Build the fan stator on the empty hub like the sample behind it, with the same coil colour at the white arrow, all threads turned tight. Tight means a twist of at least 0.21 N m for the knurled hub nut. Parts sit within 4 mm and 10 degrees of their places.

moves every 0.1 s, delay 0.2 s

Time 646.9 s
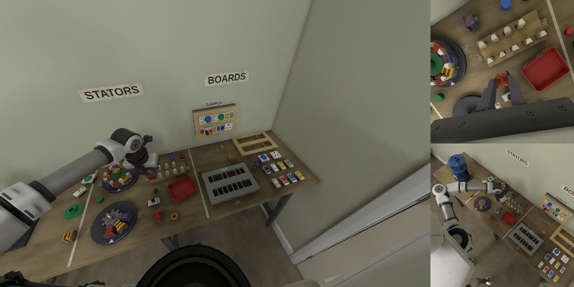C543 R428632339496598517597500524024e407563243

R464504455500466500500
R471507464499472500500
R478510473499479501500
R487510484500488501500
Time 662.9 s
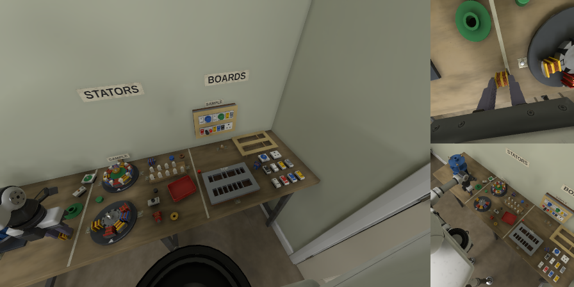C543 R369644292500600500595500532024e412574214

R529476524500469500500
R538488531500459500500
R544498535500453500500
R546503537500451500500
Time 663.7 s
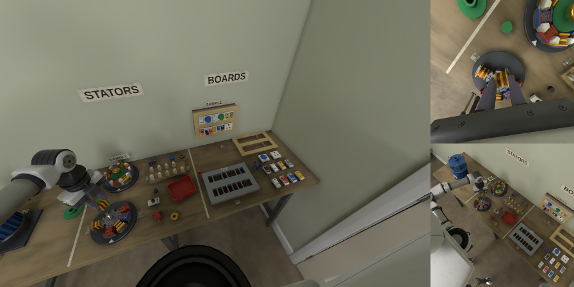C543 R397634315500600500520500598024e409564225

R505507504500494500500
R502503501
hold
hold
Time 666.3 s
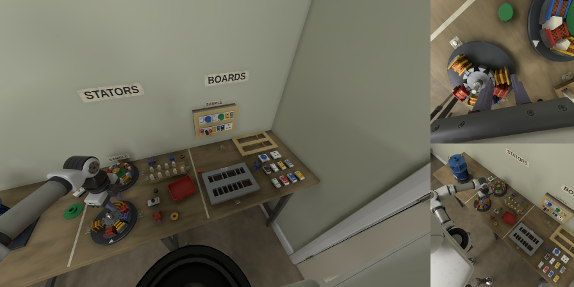C543 R403644319500600500504500600034e407568230

R547489517499533499500e498498521
R555496520500539499500e497504527
R559501522500541499500
R560502522500542500500
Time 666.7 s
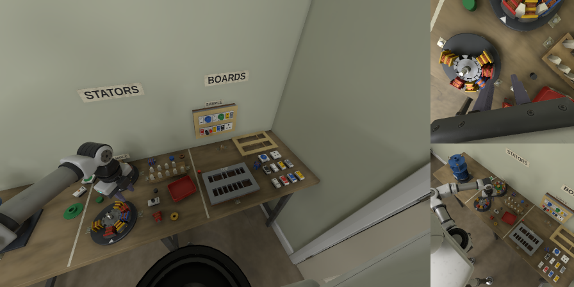C543 R417635325500600500539500592034e407564236

R560502522500542500500
R560502522500542499500
R560502522500542499500
R560502522500542499500
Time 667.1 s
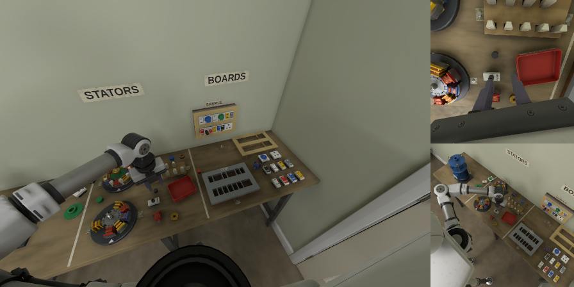C543 R443636334500600500586500551034e407565253

R559502522500542500500
R559502521500542500500
R560502521500542499500e524510554
R560502522500542499500
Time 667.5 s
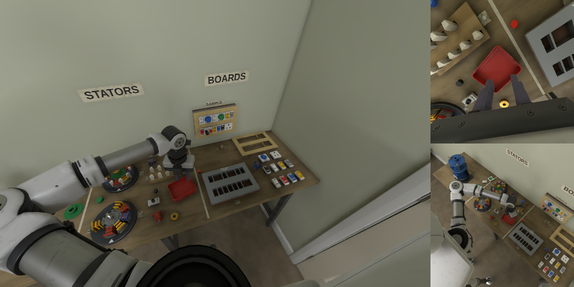C543 R473637345500600499598500481034e414567283

R559502522501543499500
R559502522501543500500
R560502522500542500500
R560502521500542500500
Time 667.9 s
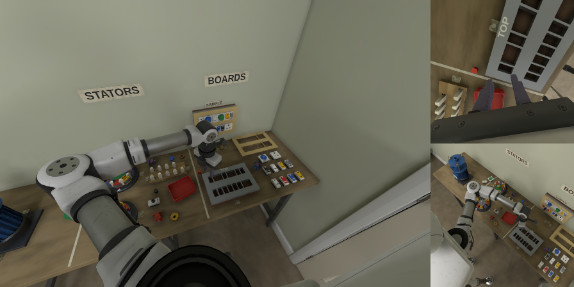C543 R499639355500600500567500425034e428571306

R559502521500542499500
R559501522500542499500
R558502522500542500500
R557504521501541500500
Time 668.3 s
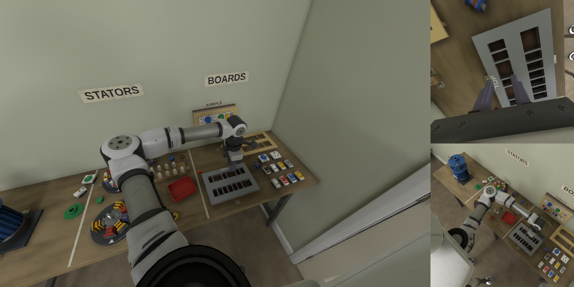C543 R522639364500600499517499401034e444572320

R550507518501536499500
R540509514500528499500
R526510510500519500500
R514510506501511500500
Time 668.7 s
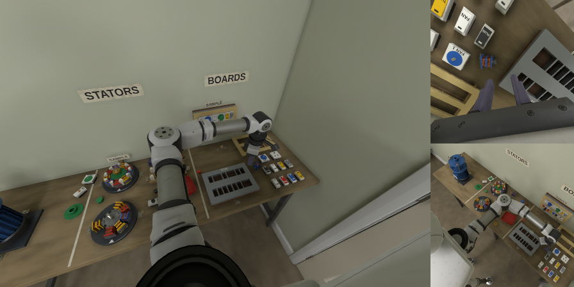C543 R546641373500600499458499409034e466575332

R505508503
hold
R500500500500500499500
hold
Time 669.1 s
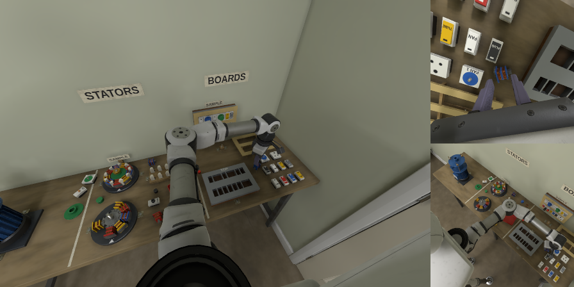C543 R554645376500600500441500419034e475577334

R500500500500500500500
R500504500
R501510500
R501513500
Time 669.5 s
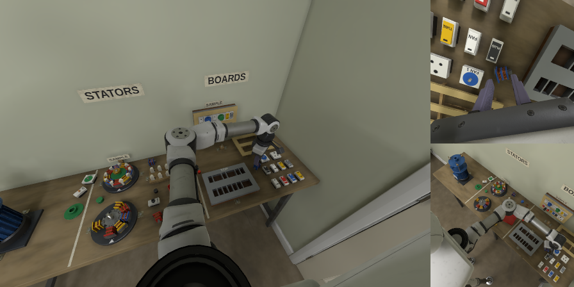C543 R554646376500600500441500419034e475578334

R500513500
R500510500
R500505500
hold
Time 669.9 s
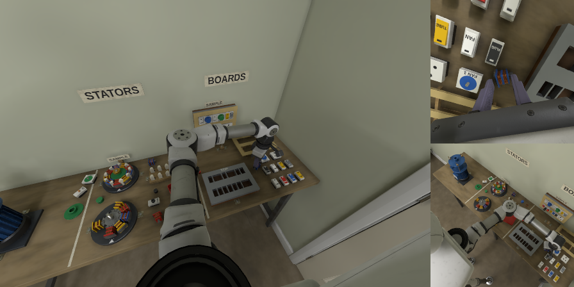C543 R554650376500600500441500419034e475580334

hold
R500500500500500500466
hold
hold
hold
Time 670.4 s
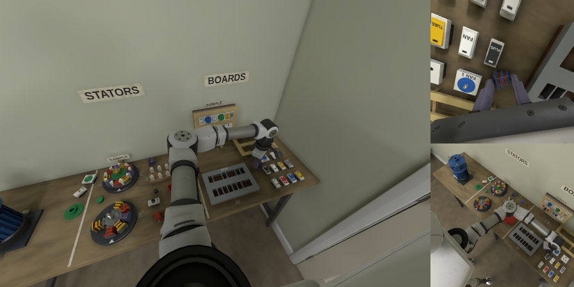C543 R554652376500600500441500419034e475580334

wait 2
R500498500
R500493500
R499485500
R498474499500499500500e495491499
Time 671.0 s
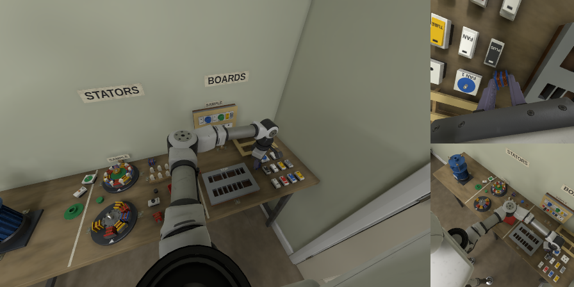C543 R554651376500600500441500419024e475580334

R495465498
R486464495500497500500
R475469491500494500500
R462480487500491500500
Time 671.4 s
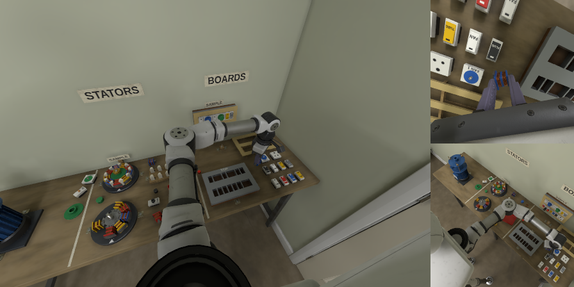C543 R553639375500600500442500418024e471574333

R453491483499489500500
R447498481499487500500
R444500480500487500500
R443500480500487500500
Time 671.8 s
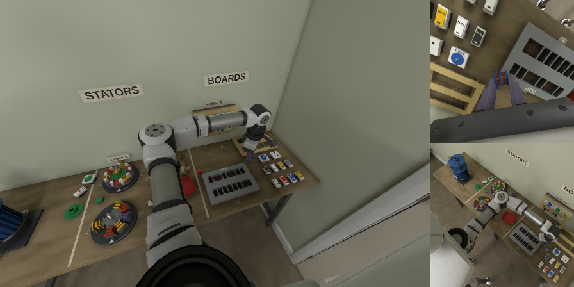C543 R535632369500600500455500411024e452570325

R444500480499487500500
R444501479499486500500
R443501479499486500500
R443500480500487500500e463500455
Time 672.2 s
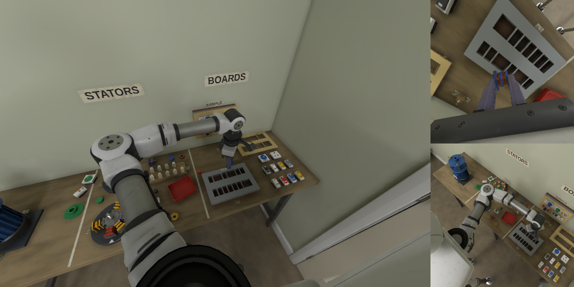C543 R513632361500600500471501404024e436569314

R444500480500487501500e466501453
R444500480499487501500e469500451
R443500480499487500500e473500449
R443501479500487500500
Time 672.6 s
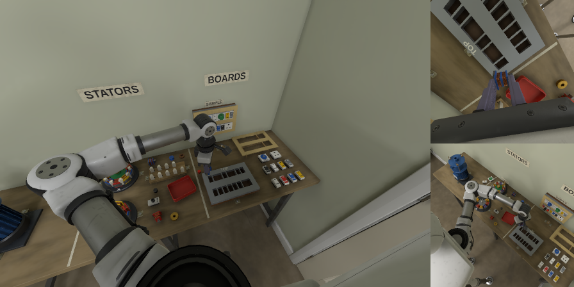C543 R489631351500600501491501400024e419568293

R444501479500487500500
R444500480499487500500
R444500480499486501500
R443501480500486501500
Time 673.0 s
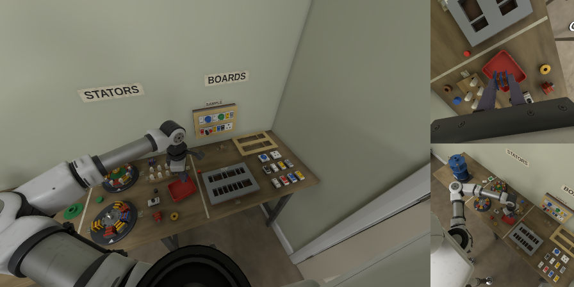C543 R464632342501600501511500401024e409568270

R443501479500487500500
R444500479500487500500
R444500480500487501500e500503463
R443500480500487501500
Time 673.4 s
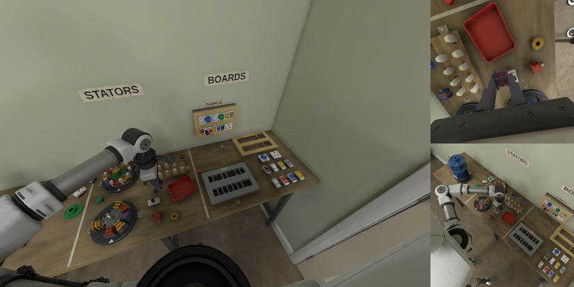C543 R439632333501600500531500405024e406568249

R444501480500487500500
R446502480500487500500
R450504482500488500500
R459507485500490501500
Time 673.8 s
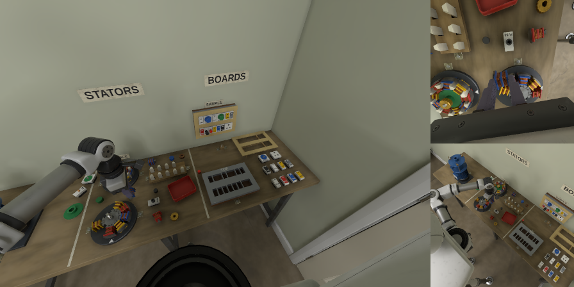C543 R415632324500600500550500413024e407569234

R470509489500493501500
R482509493500496501500
R492508497
R498505500
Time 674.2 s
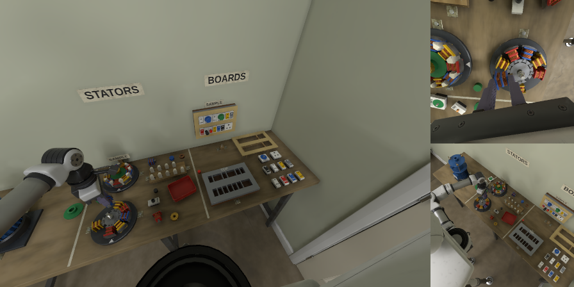C543 R396635317500600500562500422024e408571227

hold
hold
hold
R499505500
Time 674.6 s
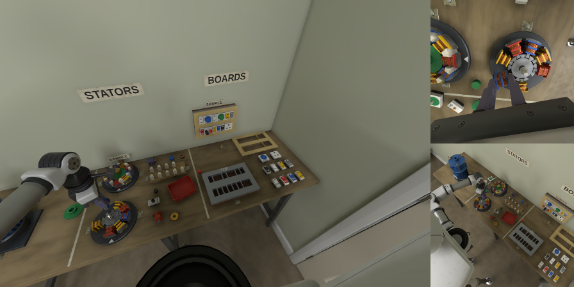C543 R394638316500600501563501422024e408572227

R498512500
R499517501500500499500
R500519501
R500517500
